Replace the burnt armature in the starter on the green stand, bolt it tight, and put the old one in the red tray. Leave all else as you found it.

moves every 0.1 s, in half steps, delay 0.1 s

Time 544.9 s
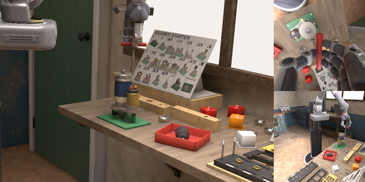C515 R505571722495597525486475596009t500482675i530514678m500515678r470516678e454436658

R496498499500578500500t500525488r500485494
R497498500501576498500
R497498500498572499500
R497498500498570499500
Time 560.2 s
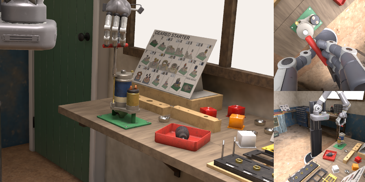C515 R486570707495597478492478403015t500478677i530502673m500516679r470532680e418441693

R501504498503484497500
R501504498504452495500
R500504500504440495500r500461485
R500506500503440497500t500520492i500498499m500492497r500479493
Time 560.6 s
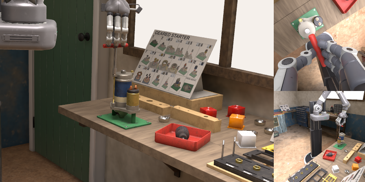C515 R486570707503598479525479405010t500481676i530506675m500515679r470521677e417438688

R501506498501462498500t500505498i500496498m500498499r500497499
R501506498501488498500t500497501i500495498m500502501r500511503
Rt500495501i500496497m500504500r500513503
Rt500495501i500498498m500505500r500512502
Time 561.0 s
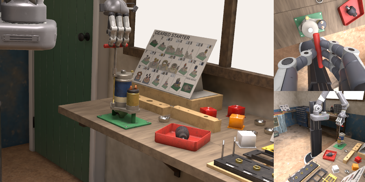C515 R487570707507598480540479411013t500480676i530509675m500516679r470522678e417437685

Rt500495500i500501499m500505500r500508501
Rt500487500i500515502m500514500r500511500
Ri500523503m500513499r500508499
Rt500492499i500521503m500510499r500503499
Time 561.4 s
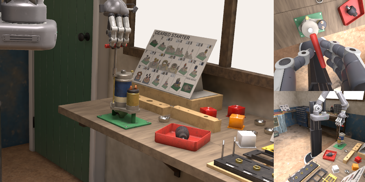C515 R487570707507598480540479411036t500469676i530518675m500528679r470536679e417437685

Ri500513502m500504499r500497499
Rr500494500
R499502502500500497500i500502501
R496502505i500501501r500497500
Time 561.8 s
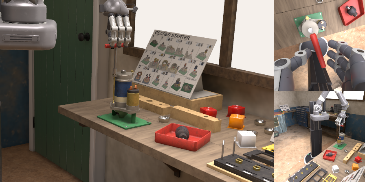C515 R487571707508598480540479411042t500466675i530531677m500532678r470533678e417437686

hold
R499500502498500499500
hold
hold
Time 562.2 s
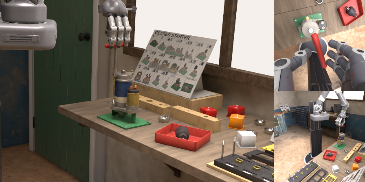C515 R486571708509597479540477411042t500466675i530531678m500532678r470532678e416437686

R500500497500480500500t500503500i500496500m500496500r500496500
R500500497500460500500i500498500m500498500r500498500
R501500498500456500500t500511497i500494498m500494498r500494498
R500500500500464500500t500504500i500495500m500495500r500495500
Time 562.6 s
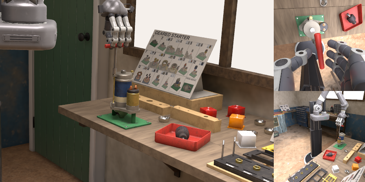C515 R486571708514597482559477423036t500470675i530528678m500529678r470529678e416435683

R500498500500480500500t500503501
Rt500501502i500497501m500497501r500497501
Rt500503501i500496500m500496500r500496500
Rt500504500i500495500m500495500r500495500
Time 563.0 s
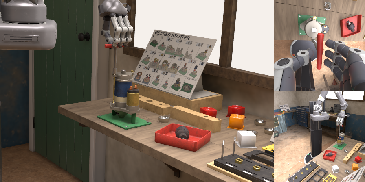C515 R486571708515597483566477428029t500473676i530524678m500525678r470524678e416434681

Rt500505500i500495500m500495500r500495500
Rt500505500i500495500m500496500r500495500
Rt500505500i500495500m500495500r500495500
Rt500505500i500495500m500495500r500495500
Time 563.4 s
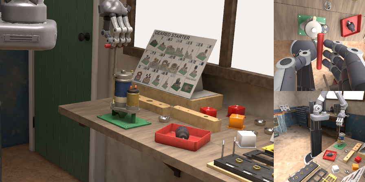C515 R486571708515597483566477428017t500479676i530518678m500519678r470518678e416434681

Rt500505500i500495500m500495500r500495500
Rt500499500i500499500m500495500r500499500
Rt500506498i500497499m500497499r500497499
R500502500t500517493i500492497m500493497r500492497
Rt500527487i500487494m500489494r500487494
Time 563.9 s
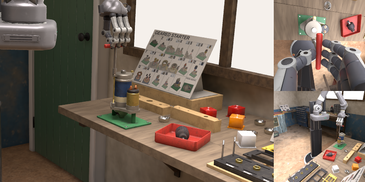C515 R486570708515597483566477428012t500480676i530515678m500515678r470516678e416434681

Rt500527486i500486494m500487494r500486494
Rt500526487i500485494m500486494r500485494
Rm500486495
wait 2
R500486500497496495500
R503474500494490492500
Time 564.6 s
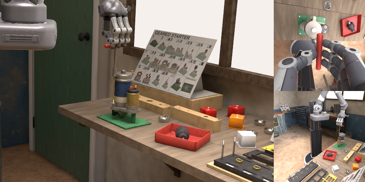C515 R487570708516597483566477428010t500482675i530515678m500515678r470515678e415434681

R524472499495470496500
R554474498498448499500
R579486496500440500500
R589498494500440500500
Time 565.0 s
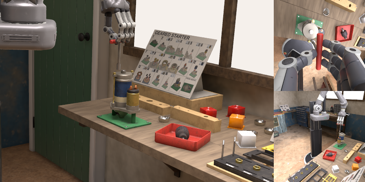C515 R495565708523596486583473451010t500482675i530515678m500515678r470515678e419432676

R588504495500444500500
R583502497501446498500
R581502497501448498500
R578502495501450498500
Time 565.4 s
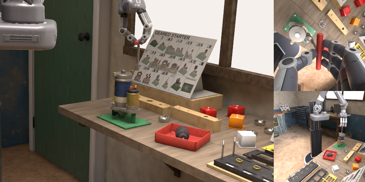C515 R514566707527596497596473490010t500482675i530515678m500515678r470515678e432434674

R576504496501452498500
R579508496501454498500e561516489
R582512496503456500500e567520491
R582516496503458500500e575524485
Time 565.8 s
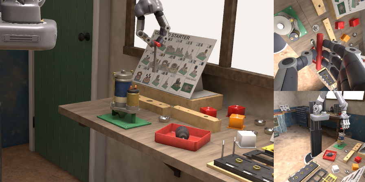C515 R529567706527596505594473521010t500482675i530515678m500515678r470515678e442436672

R589524494501460498500
R594532490501462498500
R594540490503470500500
R593548489503478500500
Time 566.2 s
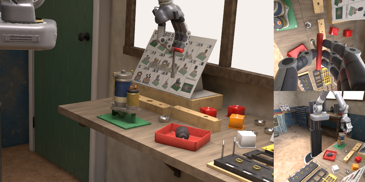C515 R551573704523596514582473551010t500482675i530515678m500515678r470515678e465446668

R586558488501486498500
R580564489
R579566490
R576566488
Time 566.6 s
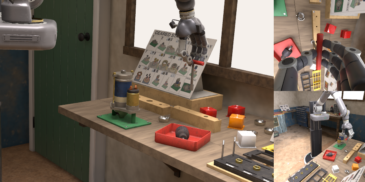C515 R570586702522596516577473558010t500483675i530515678m500515678r470515678e482461667

R561566489
R543564492
R523558498
R507550501
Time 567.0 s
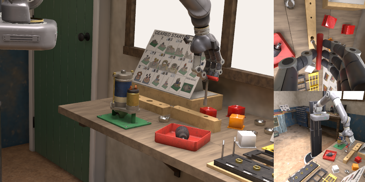C515 R581599699522596516577473558010t500483675i530515678m500515678r470515678e490473667

R500528503
R500508500
R498498499500500500500
hold
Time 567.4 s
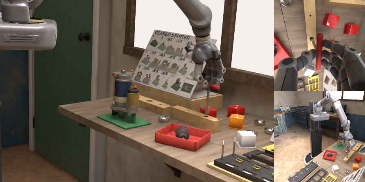C515 R582606699522596516577472558010t500483675i530515678m500515678r470515678e493477667

hold
R499500502
R497502503
R497506503
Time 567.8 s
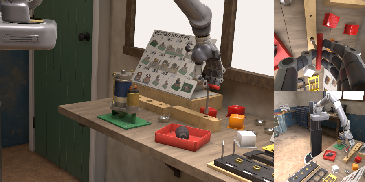C515 R582606700522596516577473558010t500483675i530515678m500515678r470515678e493478667

R500508503
R500508503
R499508502
R498510499
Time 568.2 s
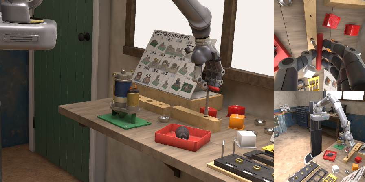C515 R582608700522596516577473558010t500483675i530515678m500515678r470515678e493479668

R500510500
R500508500
R500508500
R498510499t500524489i500484494m500485494
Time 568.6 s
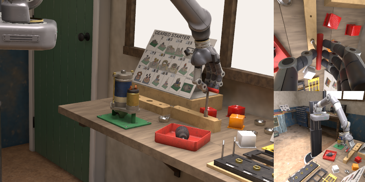C515 R582610700522596516577473558009t500483675i530515678m500515678r470515678e494480668

R500500500
R498498499
hold
hold
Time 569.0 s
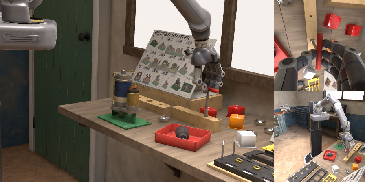C515 R582610700522596516577473558009t500483675i530515678m500515678r470515678e494480668

R500500500
hold
hold
R498492499
R500484497
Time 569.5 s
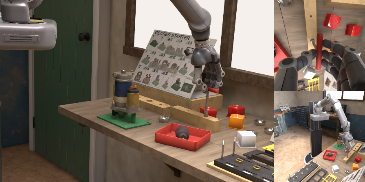C515 R582610700522596516577473558009t500482675i530515678m500515678r470515678e494480668

R501484498
hold
hold
hold
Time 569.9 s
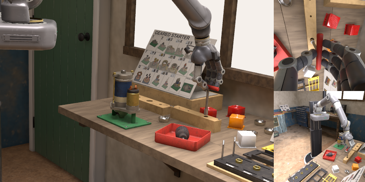C515 R582608700522596516577473558009t500482675i530515678m500515678r470515678e493478667

R500502500
R502506501
R503510503
R500512503
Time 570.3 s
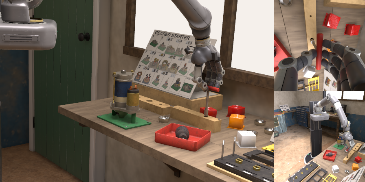C515 R582609700522596516577473558009t500482675i530515678m500515678r470515678e494480668

R497510500
R498508499
R501506498
hold
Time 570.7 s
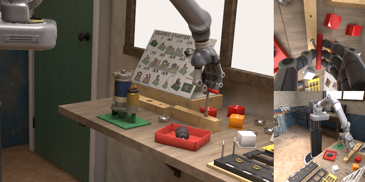C515 R582611700522596516577473558009t500482675i530515678m500515678r470515678e494481668

hold
hold
R498516499503496500500
R500534497503494500500
R499540494502494501500
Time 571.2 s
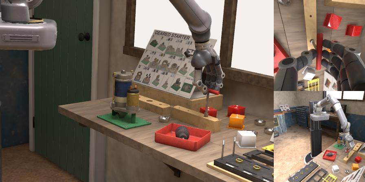C515 R582614700522596518576472559009t500482675i530515678m500515678r470515678e496484666

R503532497503494500500
R501524498
R500516497t500518492i500488495m500489495r500489496
R497508500t500506498i500496499m500496499r500496499
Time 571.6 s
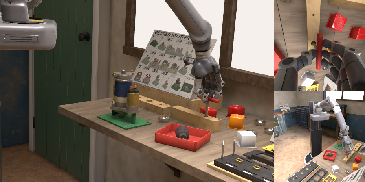C515 R583621700521596519574471561010t500482675i530515678m500515678r470515678e499488664

Rt500499500i500501500m500501500r500501500
Rt500498500i500502500m500502500r500502500
R500502500t500497500i500503500m500503500r500503500
Rt500496500i500504500m500504500r500504500
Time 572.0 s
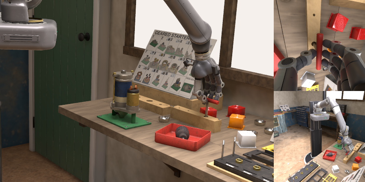C515 R582621700521596519574471561014t500480676i530517679m500517678r470517678e499488664

Rt500487500i500513500m500512500r500512500
Ri500514500m500513500r500513500
Rt500490500
hold
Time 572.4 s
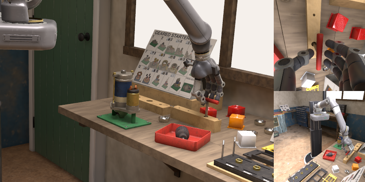C515 R582622700521596519574471561035t500470676i530529679m500528678r470528678e499488664

hold
hold
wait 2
R500470500
R498438499t500496500i500504499m500504500r500504500
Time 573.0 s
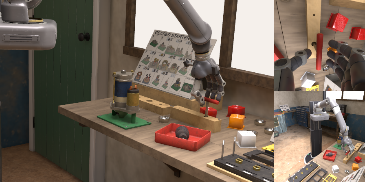C515 R582621700521596519574471561042t500466676i530532679m500531678r470532678e498486664

R494414498499500502500t500487500i500512499m500513500r500512500
R484410494496500505500t500480500i500520500m500520500r500520500
R468416486494500508500t500474500i500525500m500526500r500525500
R447428476490500512500t500472500i500527500m500527500r500528500
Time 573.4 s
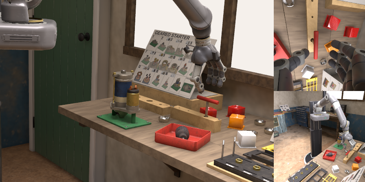C515 R581605699520596519574472561062t500457676i530542678m500542678r470542679e493476664

R431440471487500515500t500470500i500528500m500528500r500528500
R423450467483500517500t500470500i500526500m500525500r500526500
R422456466483500517500t500475499i500519500m500519500r500519500
R422458469485500518500t500483499i500510500r500510500
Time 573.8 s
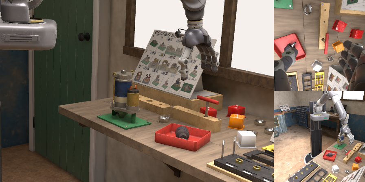C515 R564590692510599509576487563137t500419677i530580679m500579679r470580679e481459666

R435466472487500515500i500508499m500508499r500508499
R453474479490500512500m500505499
R475488489
R493498496496500505500i500501500
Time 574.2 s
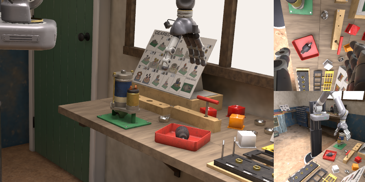C515 R552583687501600501577498564153t500407676i530590678m500590678r470590678e475453666

hold
hold
hold
hold
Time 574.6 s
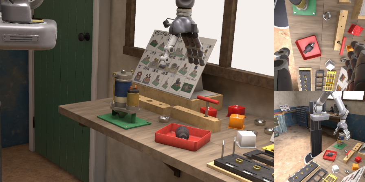C515 R551583687500600500577500564153t500407676i530591678m500590678r470591678e475454666

hold
hold
hold
R500498500
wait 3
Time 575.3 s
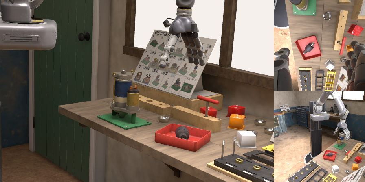C515 R551583687500600500577500564153t500407676i530590678m500590678r470591678e475454666

hold
hold
hold
hold
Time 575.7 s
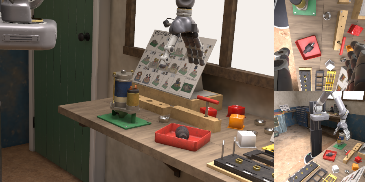C515 R551583687500600500577500564153t500407676i530590678m500590678r470591678e475454666

done
